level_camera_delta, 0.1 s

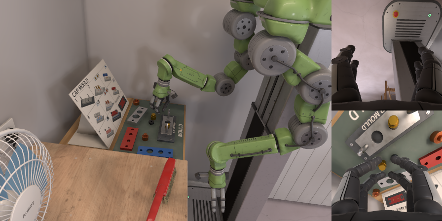R 23 624 1011, -8 100 6, -62 -1 -78, 18, tips 18 -17 146, 18 17 146, -18 10 144, -18 -10 144. L 301 824 654, 17 99 -1, 5 0 100, 126, tips 18 74 147, 18 -74 147, -18 -74 147, -18 74 147. Base. Camera 1520, 5 53 85, 100 -10 0

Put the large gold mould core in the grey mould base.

R468526536496467492519t500491500i500510500m500515502r500485502 L499500500500500500500 B500500500
